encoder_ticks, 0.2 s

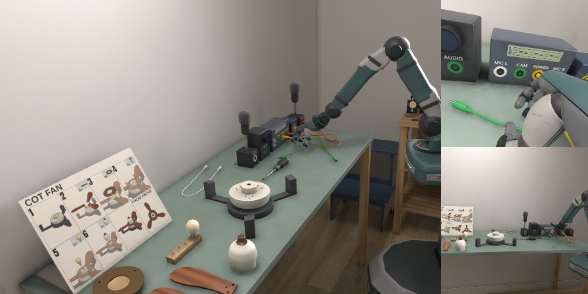R joints 11 21 122 -10 43, 614 -74 34, 35 35 -87, 71 -70 0, 15, tips 17 26 106, 17 69 108, 6 44 74. Torso joints 484. Base. Camera 463 1680 746, 27 -89 -37, -96 -25 -10
2174,2291,3438,1938,2541,15,17,26,106,17,69,108,6,44,74,484,0,0,2048

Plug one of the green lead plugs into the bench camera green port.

2174,2243,3427,1998,2541,16,17,25,106,17,69,107,6,44,74,484,0,0,2048
